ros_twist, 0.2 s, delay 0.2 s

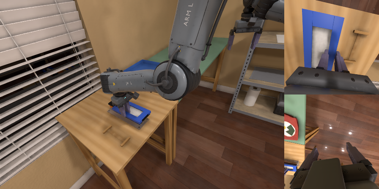R 463 17 298, 0 0 -100, 0 -100 0, 94. L 147 580 80, 0 0 -100, -91 42 0, 23. Base. Camera -341 304 575, 77 27 -58, 24 -96 -12

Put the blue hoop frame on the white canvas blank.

right_twist: {linear: {x: 0.000, y: 0.000, z: 0.000}, angular: {x: 0.00, y: 0.00, z: 0.00}}
right_gripper: {position: 0.094}
left_twist: {linear: {x: 0.001, y: 0.001, z: -0.007}, angular: {x: 0.00, y: 0.00, z: 0.00}}
left_gripper: {position: 0.012}
cmd_vel: {linear: {x: 0.000, y: 0.000}, angular: {z: 0.00}}
